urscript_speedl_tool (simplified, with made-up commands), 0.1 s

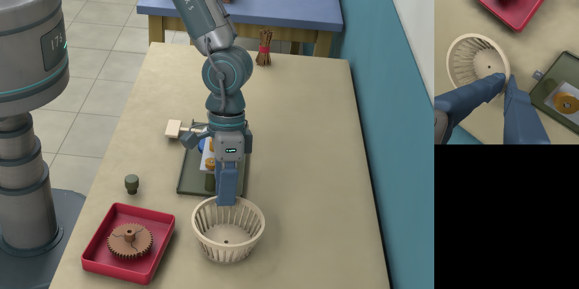R 52 720 783, 3 96 -27, -10 27 96, 4. Camera 771, 3 60 80, 100 -5 0

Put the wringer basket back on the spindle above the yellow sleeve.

speedl(in_tool([0.000, 0.000, 0.000, 0.00, 0.00, 0.00]), a=5)
rq_move(254)
